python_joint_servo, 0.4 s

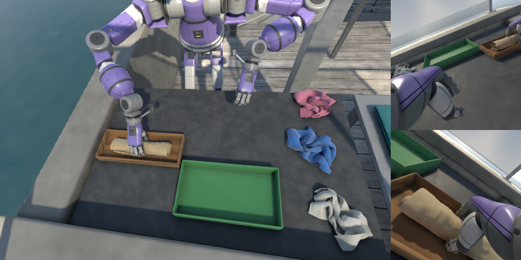R joints 115 44 -112 83 54 -42 67, 640 -230 823, 1 3 -100, 100 -7 0, 47, tips 16 16 124, 21 79 126, 4 78 125, -13 76 122. L joints 116 79 -104 139 44 -53 78, 420 196 902, 0 -24 -97, -100 3 0, 32, tips 14 -23 124, 21 -71 126, 4 -71 125, -13 -71 122. Torso joints 398. Base. Camera 1050 122 1647, -52 -12 -85, -7 99 -11
right.servo_j([2.014, 0.768, -1.953, 1.456, 0.937, -0.735, 1.173])
right.gripper.move(0.047)
right.move_thumb(0.016, 0.016, 0.124)
right.move_index(0.021, 0.079, 0.126)
right.move_middle(0.004, 0.078, 0.125)
right.move_ring(-0.013, 0.076, 0.122)
left.servo_j([2.019, 1.381, -1.820, 2.429, 0.768, -0.919, 1.368])
left.gripper.move(0.032)
left.move_thumb(0.014, -0.023, 0.124)
left.move_index(0.021, -0.071, 0.126)
left.move_middle(0.004, -0.071, 0.125)
left.move_ring(-0.013, -0.071, 0.122)
torso.move(0.398)
base.move(0.000, 0.000, 0.000)

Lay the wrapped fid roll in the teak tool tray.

right.servo_j([2.017, 0.769, -1.951, 1.458, 0.945, -0.740, 1.166])
right.gripper.move(0.033)
right.move_thumb(0.015, 0.024, 0.123)
right.move_index(0.021, 0.075, 0.125)
right.move_middle(0.004, 0.077, 0.125)
right.move_ring(-0.013, 0.074, 0.122)
left.gripper.move(0.033)
left.move_thumb(0.015, -0.024, 0.125)
